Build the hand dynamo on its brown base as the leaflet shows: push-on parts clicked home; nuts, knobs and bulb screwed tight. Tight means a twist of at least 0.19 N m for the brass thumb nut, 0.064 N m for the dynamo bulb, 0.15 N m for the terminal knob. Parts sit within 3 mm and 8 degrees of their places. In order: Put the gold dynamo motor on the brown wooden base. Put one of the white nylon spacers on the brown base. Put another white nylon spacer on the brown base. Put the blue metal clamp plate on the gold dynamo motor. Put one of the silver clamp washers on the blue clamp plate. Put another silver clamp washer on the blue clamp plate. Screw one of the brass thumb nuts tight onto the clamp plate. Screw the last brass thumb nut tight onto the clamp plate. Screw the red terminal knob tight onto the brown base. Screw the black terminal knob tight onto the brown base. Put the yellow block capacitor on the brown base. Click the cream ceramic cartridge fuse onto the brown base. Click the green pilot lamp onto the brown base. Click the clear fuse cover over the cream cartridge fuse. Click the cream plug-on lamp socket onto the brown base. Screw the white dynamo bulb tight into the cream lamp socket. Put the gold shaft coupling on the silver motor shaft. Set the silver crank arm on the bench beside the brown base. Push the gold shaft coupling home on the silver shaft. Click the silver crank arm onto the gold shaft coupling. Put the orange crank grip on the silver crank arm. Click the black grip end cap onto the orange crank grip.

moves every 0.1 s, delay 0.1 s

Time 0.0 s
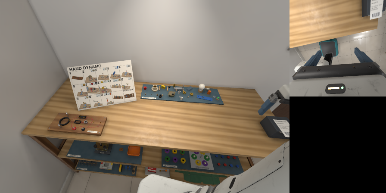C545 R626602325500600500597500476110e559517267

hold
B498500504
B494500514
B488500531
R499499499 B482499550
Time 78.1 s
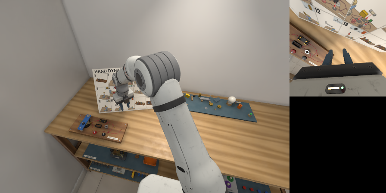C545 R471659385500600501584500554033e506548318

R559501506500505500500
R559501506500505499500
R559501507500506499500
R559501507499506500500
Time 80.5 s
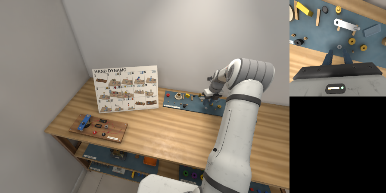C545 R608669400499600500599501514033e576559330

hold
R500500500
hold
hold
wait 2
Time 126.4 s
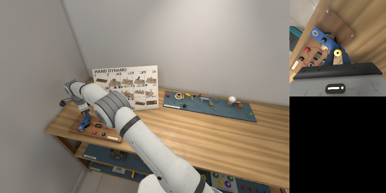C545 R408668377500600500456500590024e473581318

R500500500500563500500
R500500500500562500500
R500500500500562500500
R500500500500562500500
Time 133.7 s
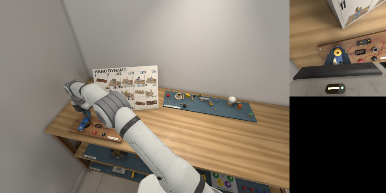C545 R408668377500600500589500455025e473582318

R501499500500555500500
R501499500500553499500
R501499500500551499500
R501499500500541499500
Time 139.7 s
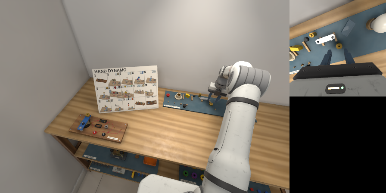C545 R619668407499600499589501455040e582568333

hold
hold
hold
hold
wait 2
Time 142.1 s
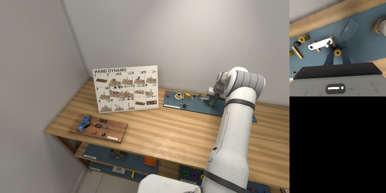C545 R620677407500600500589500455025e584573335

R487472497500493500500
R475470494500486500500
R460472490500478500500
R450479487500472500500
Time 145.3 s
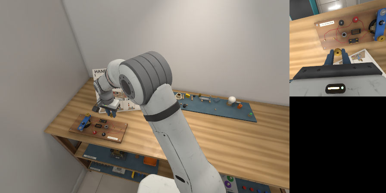C545 R448656366500600500404500528025e499544308

R442500486500467501500
R442501486500467501500
R442503486500468500500
R444506486500469500500
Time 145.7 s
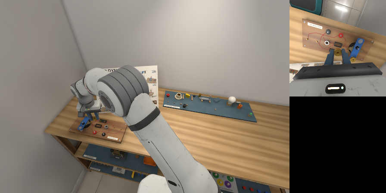C545 R424656360500600500402500482025e486551306

R451510488500473501500
R460513490500478501500
R473515493500485501500
R485515496500491500500
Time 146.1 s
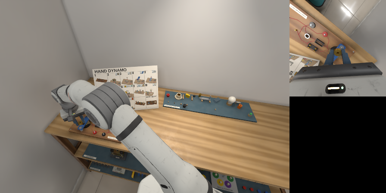C545 R405660356500600500414500449025e475563305

R494509499
hold
hold
hold
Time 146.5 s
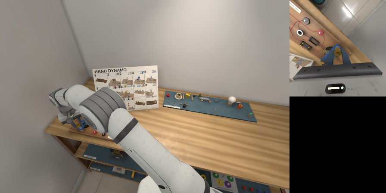C545 R403664355500600500417500444025e472568306

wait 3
R501503500
R501505500
R501507500
R500506500
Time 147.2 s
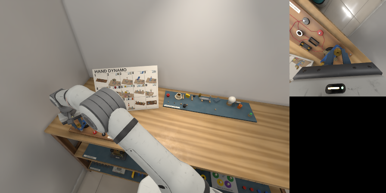C545 R403665355500600500417500445025e472568306

R500506499
R500505499
R501504500
hold
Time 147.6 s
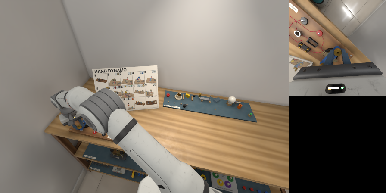C545 R403667355500600500417500445025e471569306

R500501500500500500500
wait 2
R500501500500512500500
R500501500500526500500
R500501500500542500500
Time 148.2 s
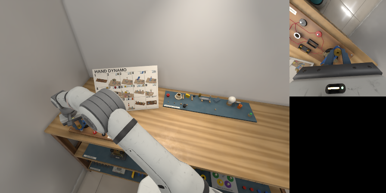C545 R403667355500600500412500453025e471569306

R500501500500553501500
R500501500500560501500
R500501500500561500500
R500501500500561501500
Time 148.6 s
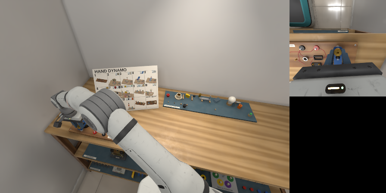C545 R403667355500600501403499525025e471569306

R500501500500561501500
R500501500500561501500
R500501500500561501500
R500501500500561501500
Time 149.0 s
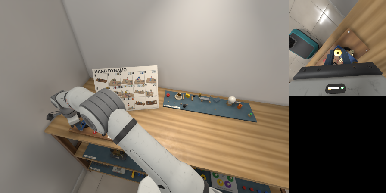C545 R403667355500600501454499589025e471569306

R500501500500561501500
R500501500500561501500
R500501500500561501500
R500501500500561500500
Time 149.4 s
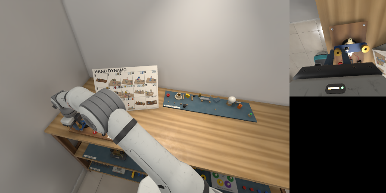C545 R403667355499600501537499593025e471569306

R500501500499561500500
R500501499499561501500
R500501499500561501500
R500501499500561501500
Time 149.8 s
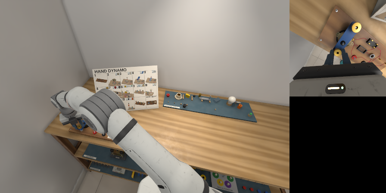C545 R403667355500600501594500533025e471569306

R500501499499561501500
R500501499499561501500
R500501499500561501500
R500501499500561501500
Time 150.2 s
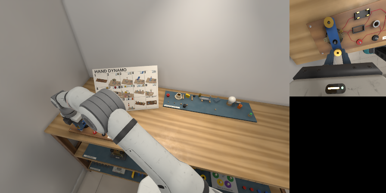C545 R403667355500600501587500451025e471569306

R500501499500561501500
R500501499500561501500
R500501500500560501500
R500501500500558501500
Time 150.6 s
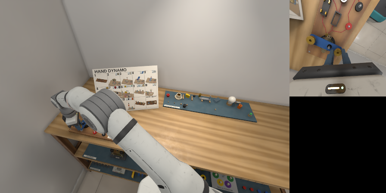C545 R403667355500600500521500402025e471569306

R500501500500553501500
R500501500500534500500
R500501500500514500500
hold
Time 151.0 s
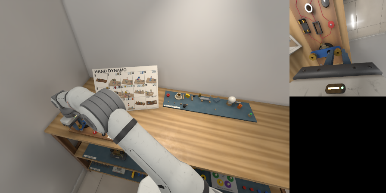C545 R403667355500600500462500408025e471569306

hold
R500501500500500500510
R500501500500500500507
hold
hold
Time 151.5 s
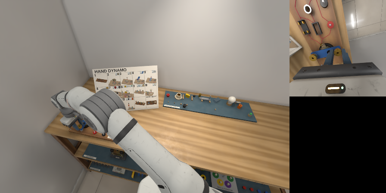C545 R403668355500600500461500408031e471569306

R500499500500498500500
R500499500500488500500
R500499500500474500500
R500499500500458500500
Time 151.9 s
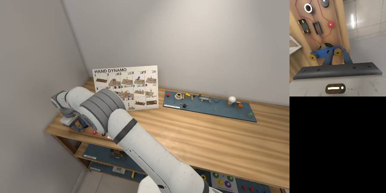C545 R403668355500600500466500406032e471569306

R500499500501446500500
R500499500501440500500
R500500500500438500500
R500500500500437500500
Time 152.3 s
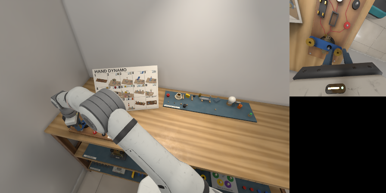C545 R403667355499600501534501406032e471569306

R500500500500437500500
R500499499500438500500
R500500499500438499500
R500500500500438499500
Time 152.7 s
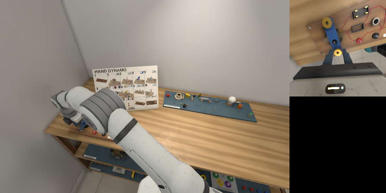C545 R403667355499600501594501466032e471569306

R500500500500438500500
R500500500500438500500
R500500500501438500500
R500500500501438500500
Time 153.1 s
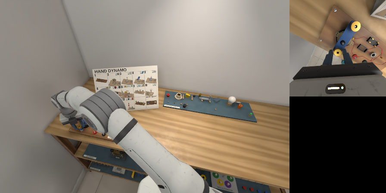C545 R403667355499600500587501549032e471569306

R500499500500437500500
R501500500500437499500
R500500500500438499500
R500500500501438500500
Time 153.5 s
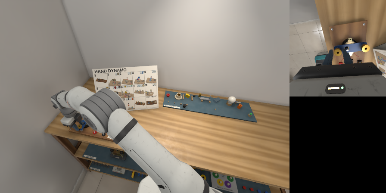C545 R403667355499600500518500598032e471569306

R500499500500438500500
R500500500500438500500
R500500500500438500500
R500500500501438500500
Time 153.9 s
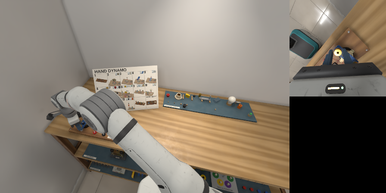C545 R403667355500600500437500577032e471569306

R500499500501438500500
R500500500500437500500
R500500500500438500500
R501500500500440500500
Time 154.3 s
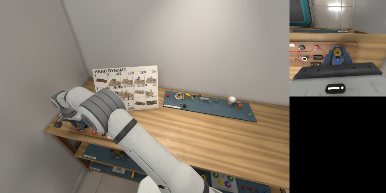C545 R403667355499600500400499501032e471569306

R500499500501446500500
R500500500500465500500
R500500500500486500500
hold
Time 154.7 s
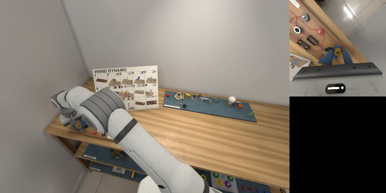C545 R403667355499600501423500436032e471569306

hold
R500500499500500500468
hold
R500500500
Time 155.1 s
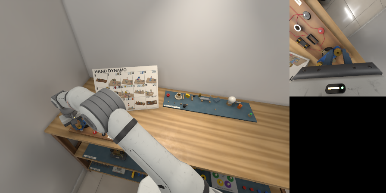C545 R403668355499600500425500434026e471569306

hold
R500500500500502500500
R500500500500512500500
R500500500500525500500
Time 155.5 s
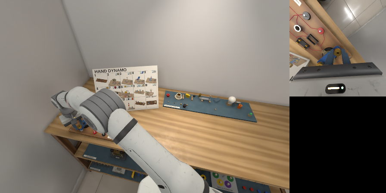C545 R403668355499600500423500436024e471569306

R500500500500542500500
R500500500500555500500
R500500500500561500500
R500500500500562500500
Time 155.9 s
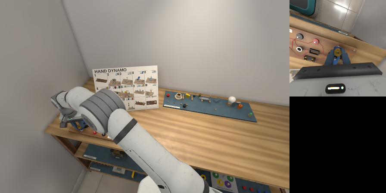C545 R403668355500600501400500492024e471569306

R500500500500562500500
R500500500500562501500
R500500500500562501500
R500500500500562501500
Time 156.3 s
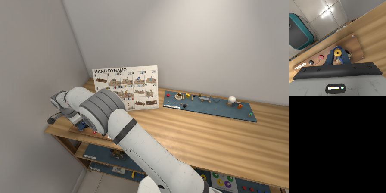C545 R403668355500600501430499571024e471569306

R500500500500563501500
R501500500500563501500
R501500500500562501500
R501500500500562501500
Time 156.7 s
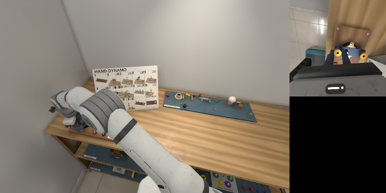C545 R403668355500600500509500600024e471569306

R501500500500562500500
R500500499500563500500
R500500499500563500500
R500500499499562500500
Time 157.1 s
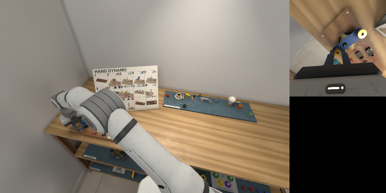C545 R403668355499600501582500557024e471569306

R500500499499562501500
R500500499500562501500
R500500499500562500500
R500500499500562501500
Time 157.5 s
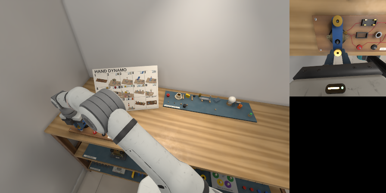C545 R403668355500600501597500475024e471569306

R500500499500563501500
R500500499500563501500
R500500499500562501500
R500500499500562501500
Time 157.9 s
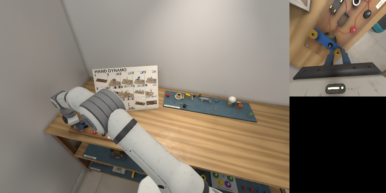C545 R403668355500600501543501410024e471569306

R500500500500560501500
R500500500500554501500
R500500500500535501500
hold
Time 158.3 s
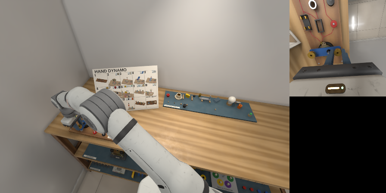C545 R403668355500600500466500406024e471569306

hold
R500499500500500500500
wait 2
R500499500500500500510
R500499500500500500507
hold
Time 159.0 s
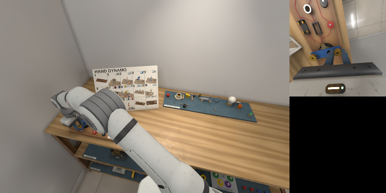C545 R403668355500600501461500408026e471569306

R500500500
R500500500500493500500
R500500500500482500500
R500500500500466500500
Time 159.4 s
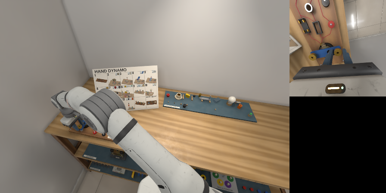C545 R403668355499600501467500406031e471569306

R500500500500451500500
R500500500500442500500
R500500500500439500500
R500500500500438500500
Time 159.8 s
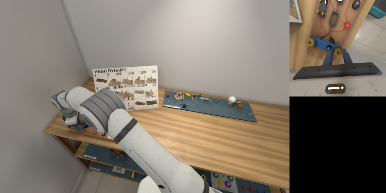C545 R403668355499600500534501406031e471569306

R500500500501438500500
R500500500501438500500
R500499499500438499500
R500500499500437499500
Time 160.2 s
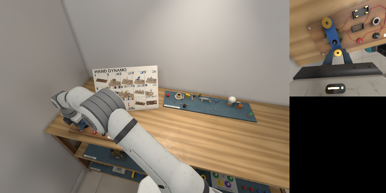C545 R403668356499600501594501465031e471569306

R500500500500437500500
R500500500500438500500
R501499500500438500500
R500500500500438500500
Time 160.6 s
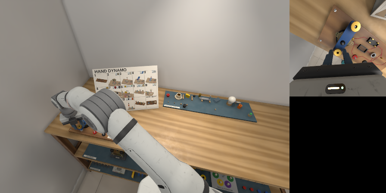C545 R403668355499600500587500549031e471569306

R500499500501438500500
R500500500501438499500
R500500500501437499500
R500500500500437500500
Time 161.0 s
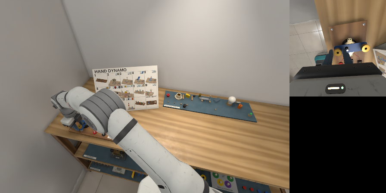C545 R403668355500600501518499598031e471569306

R500500500500438500500
R501499500500438500500
R500500499500438499500
R500500500500438500500
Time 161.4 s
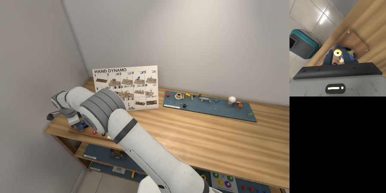C545 R403668355499600500436499577031e471569306

R500500500501438500500
R500499500501438500500
R500499500500437500500
R500500500500439500500
